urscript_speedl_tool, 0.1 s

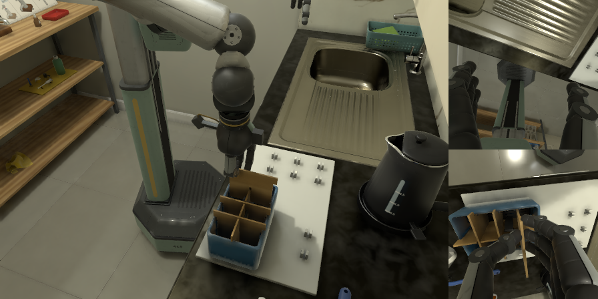R 25 516 527, 5 99 12, 34 -13 93, 0, tips 0 -10 144, 23 6 146, 0 6 146, -23 6 146. L 250 351 1080, 0 100 0, -7 0 -100, 126, tips 0 76 145, 23 -74 147, 0 -74 147, -23 -74 147. Base. Camera 693, 0 66 75, 100 1 0

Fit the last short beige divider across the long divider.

speedl(in_tool([0.001, -0.013, 0.104, 0.00, 0.00, 0.00]), a=5) # right
rq_move(255) # right
set_thumb([0.000, 0.000, 0.000]) # right
set_index([0.000, 0.000, 0.000]) # right
set_middle([0.000, 0.000, 0.000]) # right
set_ring([0.000, 0.000, 0.000]) # right
speedl(in_tool([0.000, 0.000, 0.000, 0.00, 0.00, 0.00]), a=5) # left
rq_move(0) # left
set_thumb([0.000, 0.000, 0.000]) # left
set_index([0.000, 0.000, 0.000]) # left
set_middle([0.000, 0.000, 0.000]) # left
set_ring([0.000, 0.000, 0.000]) # left
set_base([0.000, 0.000, 0.00])
